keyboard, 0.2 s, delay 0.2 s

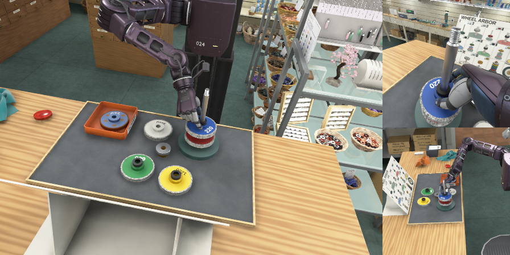R 85 548 652, 51 86 -7, -14 0 -99, 22, tips 13 16 104, 13 62 105, 5 38 52, -9 36 47, -18 35 43. Base. Camera 661, 6 66 75, 100 -10 0

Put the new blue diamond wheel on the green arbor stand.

> x15
